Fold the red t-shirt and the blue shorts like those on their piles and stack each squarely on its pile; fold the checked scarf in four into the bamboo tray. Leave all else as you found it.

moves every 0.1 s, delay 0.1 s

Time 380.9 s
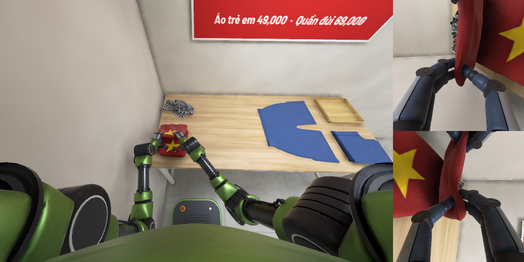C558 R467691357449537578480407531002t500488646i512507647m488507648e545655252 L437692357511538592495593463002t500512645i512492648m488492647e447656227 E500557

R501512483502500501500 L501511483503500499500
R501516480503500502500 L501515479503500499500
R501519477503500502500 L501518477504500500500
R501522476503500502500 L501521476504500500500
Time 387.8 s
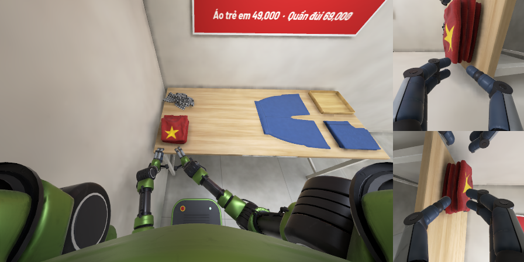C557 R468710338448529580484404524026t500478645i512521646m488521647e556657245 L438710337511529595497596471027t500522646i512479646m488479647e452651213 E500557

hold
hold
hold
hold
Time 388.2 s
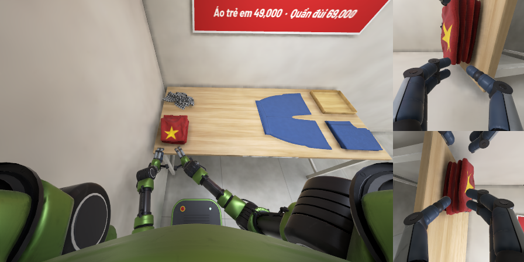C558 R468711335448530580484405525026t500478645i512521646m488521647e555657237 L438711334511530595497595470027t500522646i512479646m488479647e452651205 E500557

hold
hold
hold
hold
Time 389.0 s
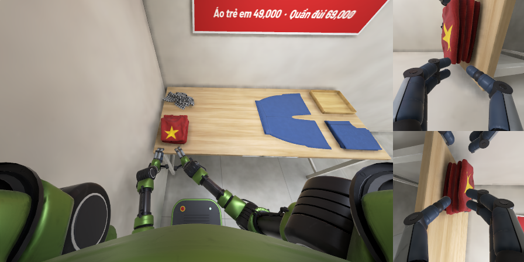C558 R468711336448530580484404525026t500478645i512521646m488521647e556657239 L438711335511530595497595470027t500522646i512479646m488479647e452651207 E500557

hold
B500497500
B500491500
B501485500
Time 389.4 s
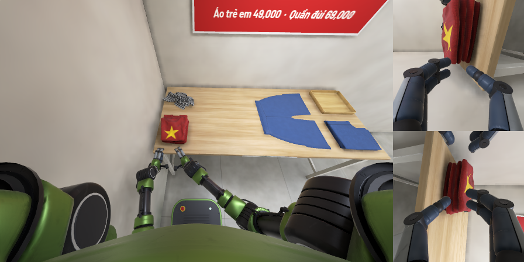C558 R468711336448530580483404525026t500478645i512521646m488521647e556657239 L439711335511530595497595470027t500522646i512479646m488479647e452651208 E500557

B501479500
B501473500
B501468500
B501463500
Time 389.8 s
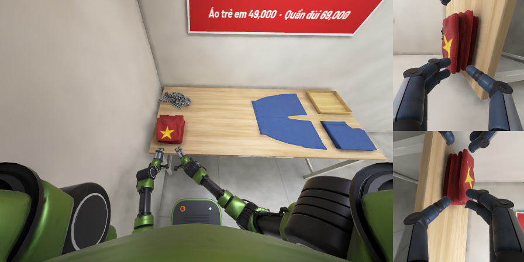C558 R468711336448530580484404525026t500478645i512521646m488521647e555657239 L439711335511530595497595470027t500522646i512479646m488479647e451651207 E500557

B501458500
B502453500
B502449500
B502444500
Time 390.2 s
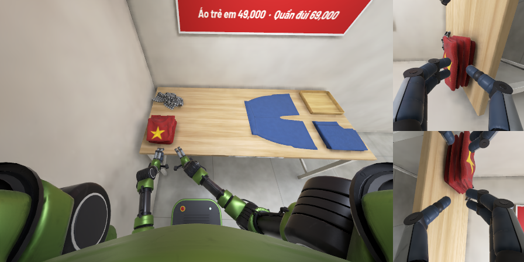C558 R468711336448530580483404525026t500478645i512521646m488521647e554657239 L439711335511530595497595470027t500522646i512479646m488479647e450651208 E500557

B502440500
B502437500
B502435501
B503432501
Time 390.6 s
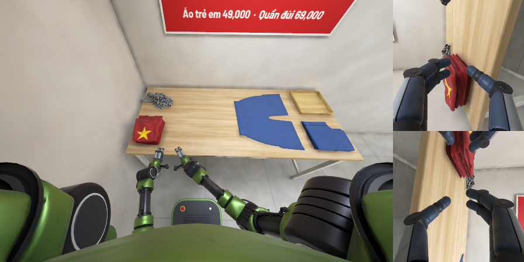C558 R468711336448530580484404525026t500478645i512521646m488521647e552657239 L438711335511530595497595470027t500522646i512479646m488479647e449651207 E500557

B503430500
B502429500
B502428500
B503426500
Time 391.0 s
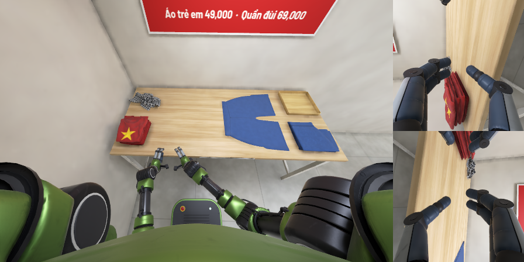C558 R468711336448530580484404525026t500478645i512521646m488521647e552657239 L438711335511530595497595470027t500522646i512479646m488479647e448651207 E500557

B503426500
B502427500
B502428500
B502429500
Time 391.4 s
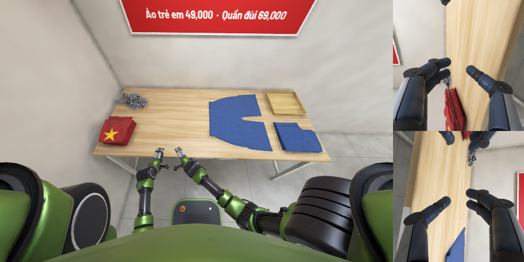C558 R467711336448530580484404525026t500478645i512521646m488521647e551657239 L438711335511530595497595470027t500522646i512479646m488479647e448651207 E500557

B503431500
B503433500
B502436500
B502439501
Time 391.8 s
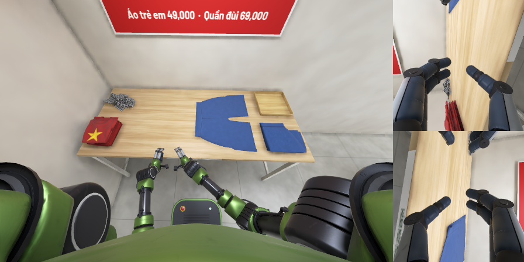C558 R467711336448529580484404525026t500478645i512521646m488521647e552657239 L438711335511530595497595470027t500522646i512479646m488479647e448651207 E500557

B502443501
B502447500
B501451500
B501455500
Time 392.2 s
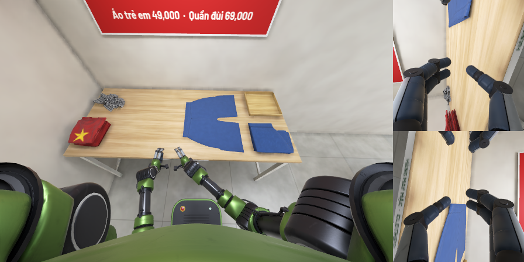C558 R467711336447529580484404525026t500478645i512521646m488521647e552657239 L438711335511530595496595470027t500522646i512479646m488479647e449651207 E500557

B502460500
B502466500
B501471500
B500476500
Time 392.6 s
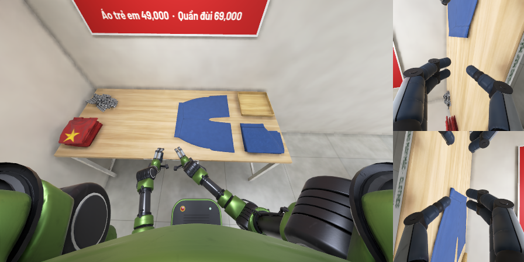C558 R467711336447529580484404525026t500478645i512521646m488521647e553657239 L438711335511530595496595470027t500522646i512479646m488479647e449651207 E500557

B500482500
B501488500
hold
hold
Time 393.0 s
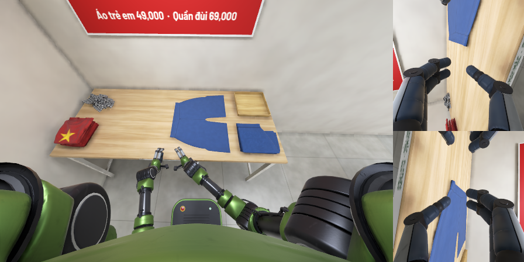C558 R467711336447529580484404524026t500478645i512521646m488521647e554657239 L438711335511530595496595470027t500522646i512479646m488479647e451651208 E500557

hold
hold
hold
hold
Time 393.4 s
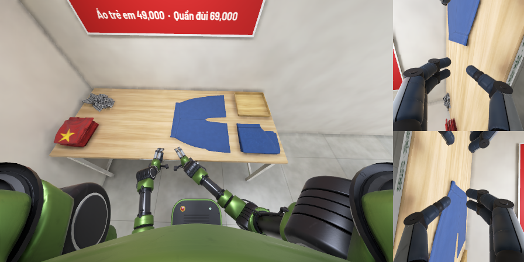C558 R468711336448530580483404525026t500478645i512521646m488521647e556657239 L439711335511530595497595470027t500522646i512479646m488479647e453651207 E500557

R502499500t500499500i500501500m500502500 Lt500501500i500499500m500499500
R503499503499502501500t500496500i500504500m500504500 L499499502500498499500t500504500i500496500m500496500
R504499508498505503500 L496498504500496497500
R507498514497509505500 L493497508500492494500m500497500
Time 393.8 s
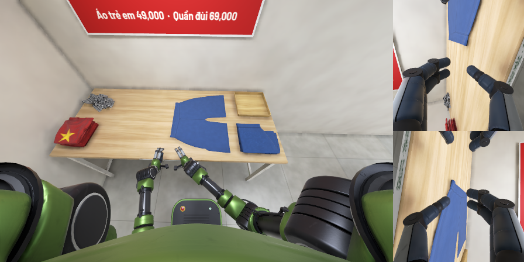C558 R468711336448530580484405525030t500476645i512523646m488523647e555657239 L438711336510530595497595470030t500524646i512477646m488477647e452651208 E500557

R510498520496513507500 L491497512499489492500i500499500
R515497525495517508500 L489496515499486490500
R518497529494519510500 L488496517499484488500
R520497531493520510500 L487496518499483487500
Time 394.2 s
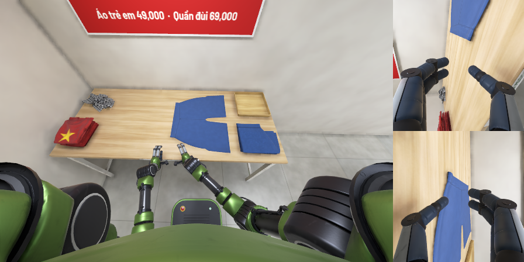C558 R472710343458530586495405531034t500474645i512525646m488525647e554657241 L435710339501530595510595470034t500526646i512475647m488475647e451652210 E500557

R521497531493521511500 L486496518499482487500
R522497530493522511500 L486496518499482487500
R523497529493522511500 L487496516499482487500
R524498528493522511500 L488497515499482486500
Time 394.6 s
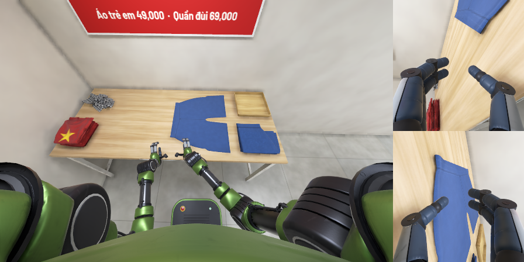C558 R478710353475533591515408537034t500474645i512525646m488525647e550656245 L430709345487532594529592473034t500526646i512475647m488475647e450654215 E500557

R525498527493522512500 L489497514498482486500
R525499526493521512500 L489497514498483486500
R526498525493521512500 L489497514498483487500
R526498524493521511500 L490498513498483487500
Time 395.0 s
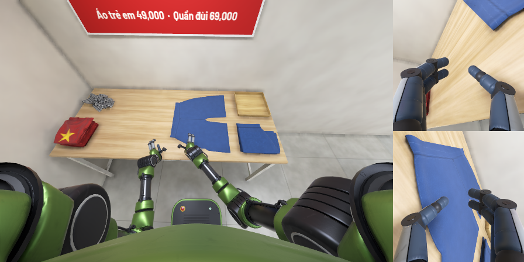C558 R486710362492538592535415538034t500474645i512525646m488525647e547656249 L426708350474536590547586479034t500526646i512475647m488475647e448655220 E500557

R526498523493522511500 L491498512498482486500
R527498522494522511500 L492498511498482486500
R527499521494522512500 L492498511498482486500
R527498520494521512500 L494499510498483486500
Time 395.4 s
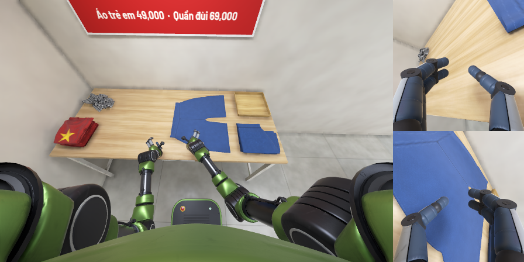C558 R495709370509545589554423534034t500474645i512525646m488525647e545655254 L422708354463543583563577488034t500526646i512475647m488475647e447656225 E500557

R527499519494521512500 L495499510498483486500
R527498518494521512500 L496499509498483486500
R527499517494522512500 L497498509497482486500
R526498516494522512500 L498499508497482486500
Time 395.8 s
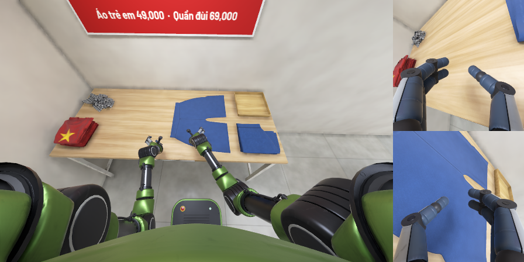C558 R504709376523553582570433524034t500474645i512525646m488525647e544654259 L420708357456551574575566500034t500526646i512475647m488475647e446656231 E500557

R525499514494520512500 L499499507497483487500
R518498510496515509500 L499499504498488491500
hold
hold
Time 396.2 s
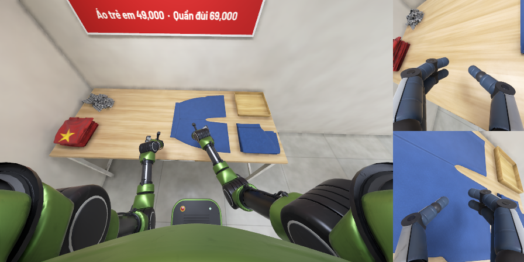C558 R511710380532561572581443512034t500474645i512525646m488525647e543652264 L419708359451559564582556512034t500526646i512475647m488475647e445657235 E500557

hold
R501499499500500500500
L501499500
R502499500499501500500 L501499500500499499500
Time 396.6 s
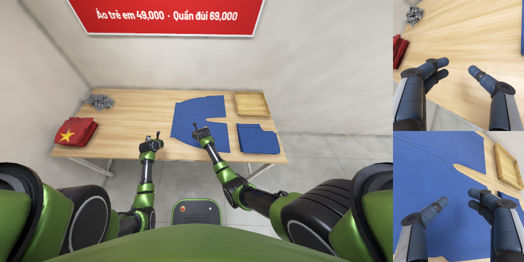C558 R511709381532562572582444511034t500474645i512525646m488525647e543652265 L419708359451560563583555513034t500526646i512475647m488475647e445657236 E500557

R508499504498506503500 L501499502499495495500
R515498509496512507500 L501499505499490491500
R521498511495517511500 L501498506498486488500
R524498512494520512500 L503498507497484486500
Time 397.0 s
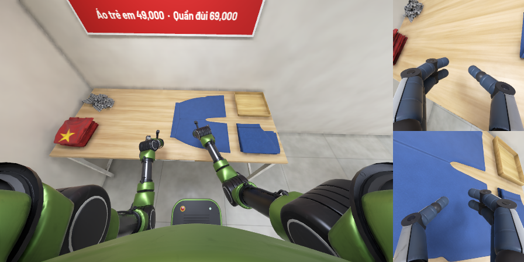C558 R514709382535565567585448506034t500474645i512525646m488525647e543652267 L419708360450563560585550518034t500526646i512475647m488475647e445657238 E500557

R525498511494521513500 L504498506497483486500
R524497511494521513500 L506498506497483486500
R524496510495521513500 L507497505497483486500
R524495510495521513500 L508496505496483485500
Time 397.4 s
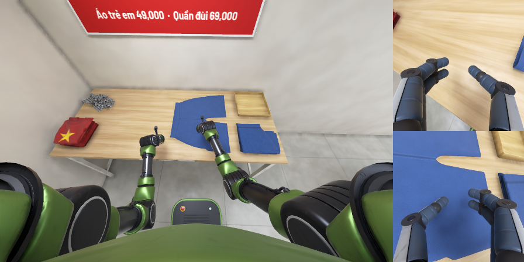C558 R522709386539575554591460489034t500474645i512525646m488525647e543650272 L421708362451572548587538532034t500526646i512475647m488475647e444656243 E500557

R523495509495521512500 L509495505496483485500
R523494509495521513500 L510495505496483485500
R522494509494521513500 L511495506496483486500
R522493509495521513500 L513495505496483486500
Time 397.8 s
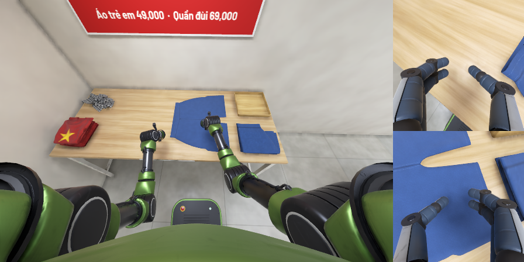C558 R529708389539583540591472470034t500474645i512525646m488525647e545648277 L423707363455582536585525547034t500526646i512475647m488475647e443656248 E500557

R521493508495521513500 L514494505496483486500
R521492508495521513500 L515493505495483486500
R521491507495521514500 L515491505495483486500
R520491507495520514500 L516491505495483485500
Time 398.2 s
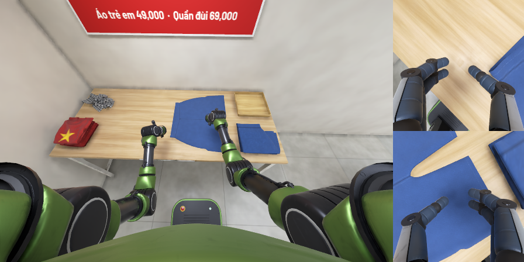C558 R535706391535590526585482450034t500474645i512525646m488525647e546645283 L428706365463590524577515562034t500526646i512475647m488475647e443655254 E500557

R520490508495520514500 L517490506496484485500
R520489508495520514500 L519490506496484485500
R519488508495521514500 L520489506495484486500
R519487508495521514500 L520488506495483486500
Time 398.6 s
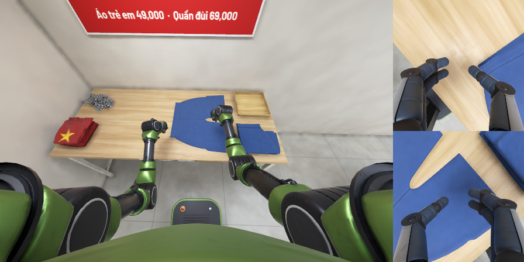C558 R541703394524596514574491433034t500474645i512525646m488525647e549643288 L433703367475596514567506574034t500526646i512475647m488475647e443654259 E500557

R519486508496520514500 L521487507495483486500
R519486508496520514500 L521486507495484486500
R518485507496518513500 L520486506495485486500
R516486507496517512500 L518487505496487488500
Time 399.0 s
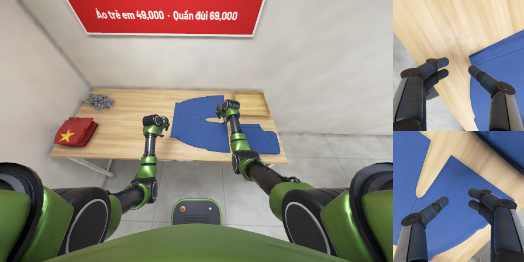C558 R547700396511599505558497418034t500474645i512525646m488525647e553640292 L440699369488599505553502585034t500526646i512475647m488475647e443653264 E500557

R513488505497513510500 L515489504496489490500
R509491504498510507500 L512491503497492493500
R506494502499506504500 L507494502498495495500
hold
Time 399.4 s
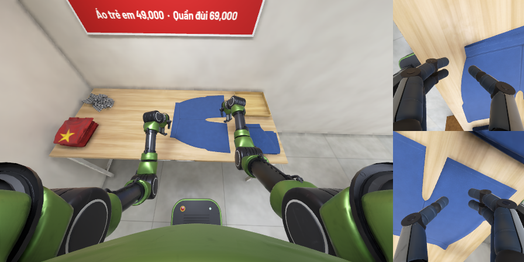C558 R550696398501600500545499411034t500474645i512525646m488525647e556637296 L445696371498600500542500591034t500526646i512475647m488475647e443651268 E500557

L501498500
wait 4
R499498498 L499499499
hold
hold
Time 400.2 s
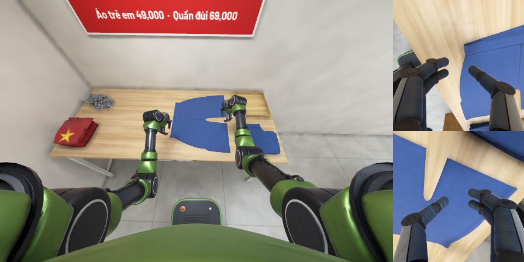C558 R551696399500600500544500410034t500474645i512525646m488525647e556637296 L446696371500600500541500591034t500526646i512475647m488475647e443651269 E500557

hold
R500500499 L500500499
R500504499e500503502 L500504499e500504502
R500511499e500511502 L500512499e500512502
R500520499e500520502 L500521499e500520501
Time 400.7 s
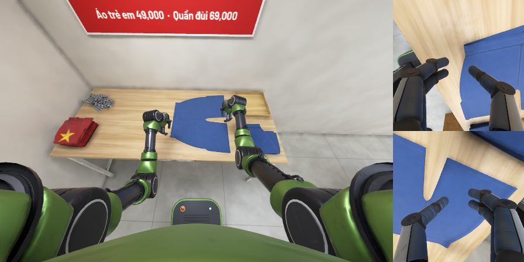C558 R551696399500600500544500410034t500474645i512525646m488525647e556637296 L446696371500600500541500591034t500526646i512475647m488475647e443651269 E500557

R500529499e500525502 L500529499e500526501
R500534499e500527502 L500534499e500528501
R500533499e500527502 L500533499e500528501
R500530499e500527502 L500530499e500528501
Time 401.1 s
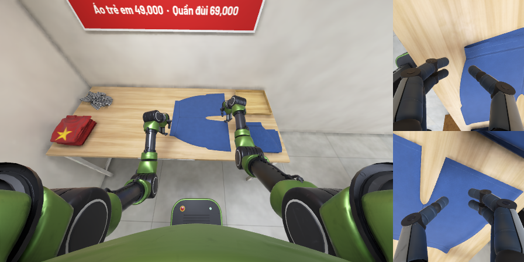C558 R551697399500600500544500410034t500474645i512525646m488525647e556637296 L446697371500600500541500591034t500526646i512475647m488475647e443651269 E500557

R500527498e500527502 L500527499e500528501
R500526498e500527502 L500526499e500528502
R500522498e500527501 L500522499e500528502
R500514499e500520502 L500514499e500521502
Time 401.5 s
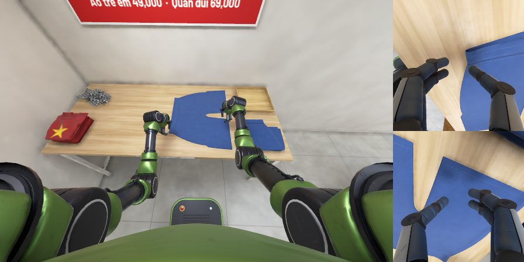C558 R551697398500600500544500410034t500474645i512525646m488525647e556637296 L446697371500600500541500591034t500526646i512475647m488475647e443651269 E500557

hold
hold
hold
hold
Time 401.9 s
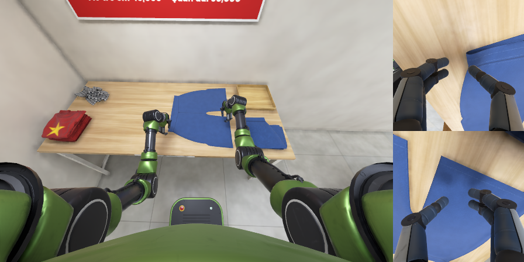C558 R551695398500600500544500410034t500474645i512525646m488525647e556637296 L446696371500600500541500591034t500526646i512475647m488475647e443651269 E500557

L500500499 B501500500
B505500500
B512500500
B519500500
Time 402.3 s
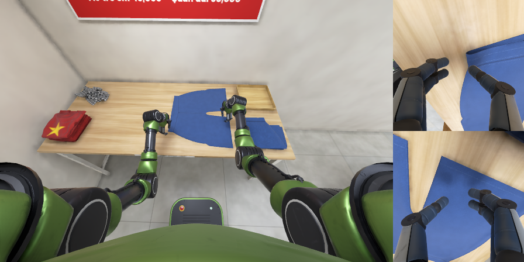C558 R551695399500600500544500410034t500474645i512525646m488525647e556637297 L446696371500600500541500591034t500526646i512475647m488475647e443651270 E500557

B526499500
B532499500
B538499500
B542499499
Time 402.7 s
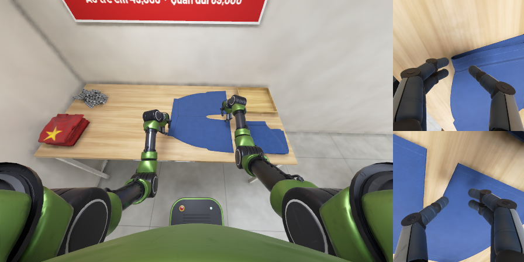C558 R551695399500600500544500410034t500474645i512525646m488525647e556637297 L446696372500600500541500591034t500526646i512475647m488475647e443651270 E500557

B546498499
B550499500
B553499500
B554499500
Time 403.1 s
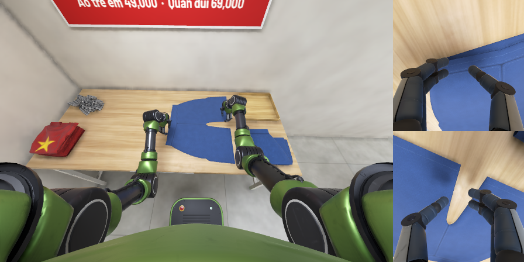C558 R551695399500600500544500410034t500474645i512525646m488525647e556637297 L445696371500600500541500591034t500526646i512475647m488475647e443651270 E500557

B554498500
B554498500
B553498499
B551499499
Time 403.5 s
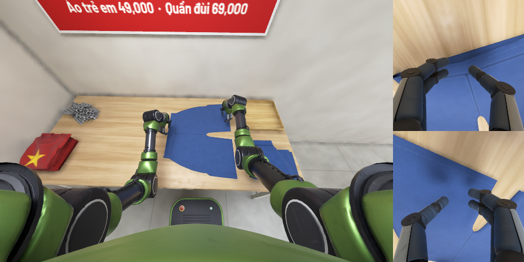C558 R551696398500600500544500410034t500474645i512525646m488525647e556637296 L446696371500600500541500591034t500526646i512475647m488475647e443651269 E500557

B549499500
B545499500
B540499500
B534499500
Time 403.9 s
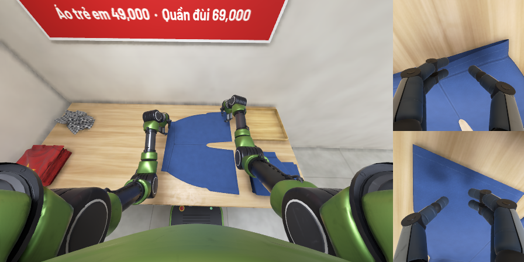C558 R551696398500600500544500410034t500474645i512525646m488525647e556637296 L446696371500600500541500591034t500526646i512475647m488475647e443651268 E500557

B529499500
B522499499
B515500499
B508500500
